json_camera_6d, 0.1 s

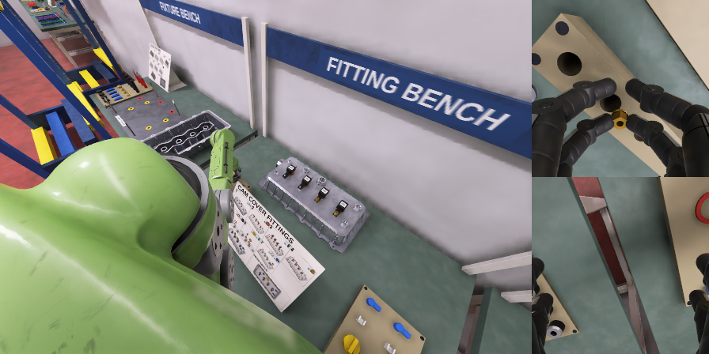R 461 613 338, 0 60 80, -45 -71 54, 126, tips 18 -74 147, 18 74 147, -18 74 147, -18 -74 147. L -172 5 899, -1 60 80, -100 1 -3, 7, tips 19 12 147, 18 -11 147, -18 -13 147, -18 13 147. Base. Head 38 53. Camera 806, 0 -60 -80
{"right": {"position": [0.461, 0.613, 0.338], "rotation": [-0.891, 0.364, -0.271, -0.454, -0.709, 0.539], "gripper": 0.126, "thumb": [0.018, -0.074, 0.147], "index": [0.018, 0.074, 0.147], "middle": [-0.018, 0.074, 0.147], "ring": [-0.018, -0.074, 0.147]}, "left": {"position": [-0.172, 0.005, 0.899], "rotation": [0.027, 0.798, -0.602, -1.000, 0.014, -0.025], "gripper": 0.007, "thumb": [0.019, 0.012, 0.147], "index": [0.018, -0.011, 0.147], "middle": [-0.018, -0.013, 0.147], "ring": [-0.018, 0.013, 0.147]}, "base": [0.000, 0.000, 0.000], "head": [0.662, 0.925]}

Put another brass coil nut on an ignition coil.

{"right": {"position": [0.461, 0.613, 0.338], "rotation": [-0.891, 0.364, -0.271, -0.454, -0.710, 0.538], "gripper": 0.126, "thumb": [0.018, -0.074, 0.147], "index": [0.018, 0.074, 0.147], "middle": [-0.018, 0.074, 0.147], "ring": [-0.018, -0.074, 0.147]}, "left": {"position": [-0.123, -0.008, 0.898], "rotation": [-0.096, 0.794, -0.600, -0.995, -0.078, 0.055], "gripper": 0.007, "thumb": [0.019, 0.011, 0.147], "index": [0.018, -0.011, 0.147], "middle": [-0.018, -0.006, 0.145], "ring": [-0.018, 0.006, 0.144]}, "base": [0.000, 0.000, 0.000], "head": [0.659, 0.924]}
